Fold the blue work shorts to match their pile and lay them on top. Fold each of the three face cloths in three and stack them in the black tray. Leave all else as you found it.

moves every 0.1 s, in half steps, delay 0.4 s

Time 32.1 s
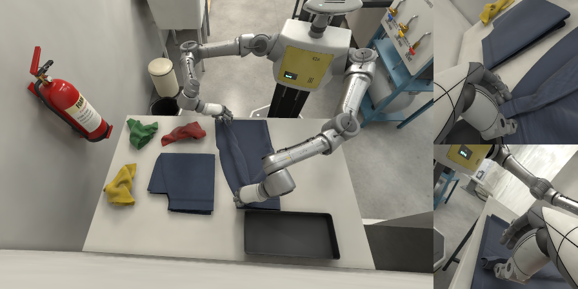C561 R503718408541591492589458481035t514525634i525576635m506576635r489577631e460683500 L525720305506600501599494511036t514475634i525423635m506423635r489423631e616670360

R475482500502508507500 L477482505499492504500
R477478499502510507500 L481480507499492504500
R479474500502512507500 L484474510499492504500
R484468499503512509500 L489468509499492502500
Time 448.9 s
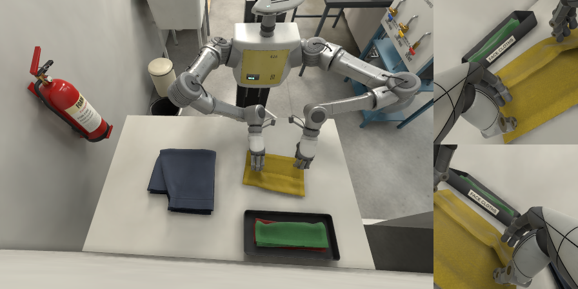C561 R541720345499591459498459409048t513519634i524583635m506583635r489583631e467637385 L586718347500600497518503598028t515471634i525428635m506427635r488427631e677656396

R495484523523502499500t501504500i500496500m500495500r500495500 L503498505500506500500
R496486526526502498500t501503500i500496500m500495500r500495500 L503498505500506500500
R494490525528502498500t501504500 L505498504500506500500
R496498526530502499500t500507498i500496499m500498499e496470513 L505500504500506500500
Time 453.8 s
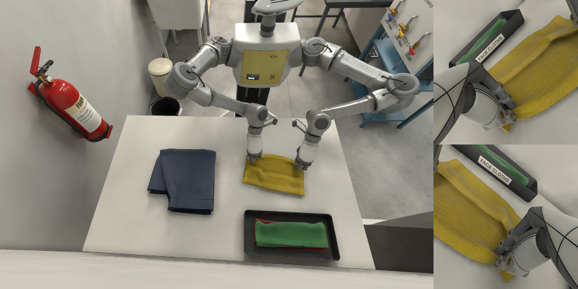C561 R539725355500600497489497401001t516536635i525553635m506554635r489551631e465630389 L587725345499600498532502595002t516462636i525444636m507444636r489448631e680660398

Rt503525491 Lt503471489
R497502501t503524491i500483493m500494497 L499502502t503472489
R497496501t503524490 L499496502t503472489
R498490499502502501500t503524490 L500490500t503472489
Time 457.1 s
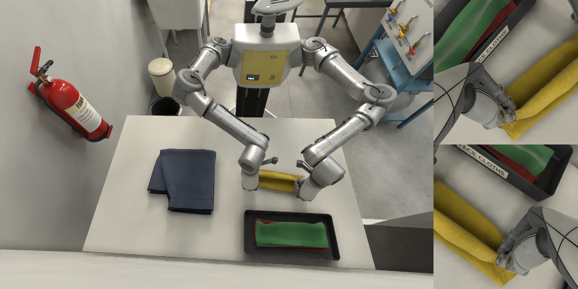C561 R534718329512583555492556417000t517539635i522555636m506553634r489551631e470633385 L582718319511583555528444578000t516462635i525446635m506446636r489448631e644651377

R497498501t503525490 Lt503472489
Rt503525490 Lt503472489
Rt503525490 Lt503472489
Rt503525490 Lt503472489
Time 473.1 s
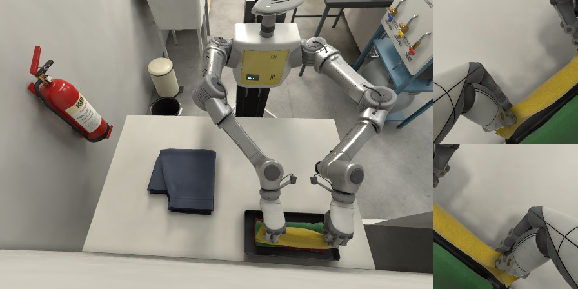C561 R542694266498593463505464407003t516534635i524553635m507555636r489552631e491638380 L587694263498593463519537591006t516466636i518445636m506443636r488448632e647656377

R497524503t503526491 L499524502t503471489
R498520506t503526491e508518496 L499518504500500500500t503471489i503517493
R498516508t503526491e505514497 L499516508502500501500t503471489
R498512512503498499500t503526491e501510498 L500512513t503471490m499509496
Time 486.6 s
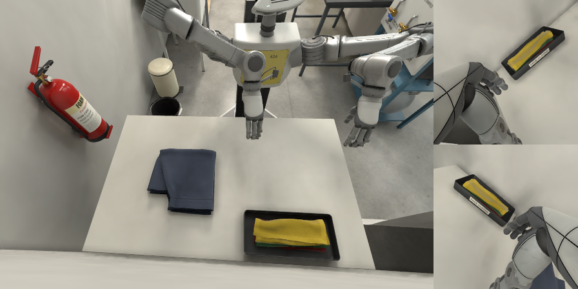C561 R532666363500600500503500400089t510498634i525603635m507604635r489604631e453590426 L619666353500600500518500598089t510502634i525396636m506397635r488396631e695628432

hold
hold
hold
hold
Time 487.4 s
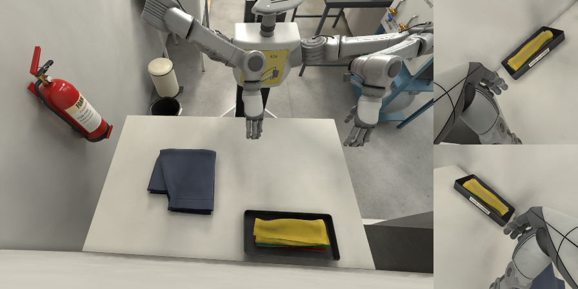C561 R532666363500600500503500400089t510498634i525603635m507604635r489604631e453590426 L619666353500600500518500598089t510502634i525396636m506397635r488396631e695628432

done
